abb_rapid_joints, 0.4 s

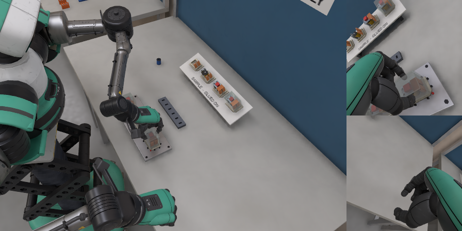R joints 91 112 -74 126 99 -60 -1, 378 -410 182, 0 0 -100, 96 26 0, 14, tips 15 26 124, 15 67 126, 7 44 74, -10 40 66, -21 39 59. L joints 100 3 -101 106 59 -100 123, 401 -88 69, 1 1 -100, -94 -35 -1, 21, tips 15 -21 124, 15 -70 125, 6 -45 63, -10 -43 56, -22 -41 51. Torso joints 257. Base. Camera 361 -641 846, 13 62 -77, 98 -18 2
T_ROB_R: MoveAbsJ [90.6,112.4,-74.3,125.5,98.9,-60.1,-1.4], vmax, fine, tool0;
T_ROB_R: g_MoveTo 14.1;
T_ROB_R: Set_thumb [15.3,26.4,124.1];
T_ROB_R: Set_index [14.9,67.3,125.6];
T_ROB_R: Set_middle [6.6,43.6,74.4];
T_ROB_R: Set_ring [-9.9,39.9,66.0];
T_ROB_R: Set_little [-21.0,39.0,59.4];
T_ROB_L: MoveAbsJ [99.5,3.2,-100.8,105.6,58.9,-100.2,122.5], vmax, fine, tool0;
T_ROB_L: g_MoveTo 21.1;
T_ROB_L: Set_thumb [14.9,-21.3,124.2];
T_ROB_L: Set_index [15.5,-69.7,125.3];
T_ROB_L: Set_middle [6.3,-45.0,62.6];
T_ROB_L: Set_ring [-10.0,-42.8,55.8];
T_ROB_L: Set_little [-21.8,-41.4,51.3];
Set_torso [256.7];
Set_base [0.0,0.0,0.0];

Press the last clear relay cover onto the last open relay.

T_ROB_R: MoveAbsJ [90.5,112.2,-74.3,125.3,98.8,-60.1,-1.4], vmax, fine, tool0;
T_ROB_R: g_MoveTo 13.6;
T_ROB_R: Set_thumb [15.5,26.2,124.1];
T_ROB_R: Set_index [14.8,67.0,125.5];
T_ROB_R: Set_middle [5.7,43.5,73.7];
T_ROB_R: Set_ring [-10.0,40.4,65.4];
T_ROB_R: Set_little [-20.6,39.0,59.5];
T_ROB_L: MoveAbsJ [98.1,2.8,-102.2,104.8,57.4,-99.2,123.0], vmax, fine, tool0;
T_ROB_L: g_MoveTo 6.0;
T_ROB_L: Set_thumb [17.9,-50.4,115.2];
T_ROB_L: Set_index [19.4,-40.8,115.2];
T_ROB_L: Set_middle [6.3,-44.2,63.1];
T_ROB_L: Set_ring [-10.2,-42.6,55.7];
T_ROB_L: Set_little [-21.2,-40.6,52.1];
